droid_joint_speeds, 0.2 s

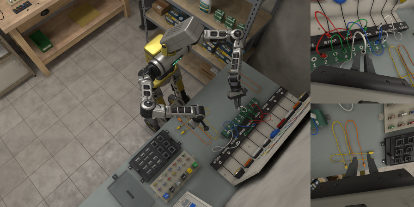R joints 118 42 -116 95 -70 81 47, 470 -210 1028, 0 0 -100, 0 -100 0, 28. L joints 100 41 -112 99 -117 37 47, 582 112 976, 61 -34 -72, -48 -88 0, 12. Torso joints 418. Base. Camera 726 -736 2469, -34 29 -89, 71 70 -5

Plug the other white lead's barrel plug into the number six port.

[0.00, 0.00, 0.00, 0.00, 0.00, 0.00, 0.00, 0.75, -0.02, 0.01, 0.00, 0.01, -0.05, -0.02, 0.02, 1.00, 0.000, 0.000, 0.000, 0.00]
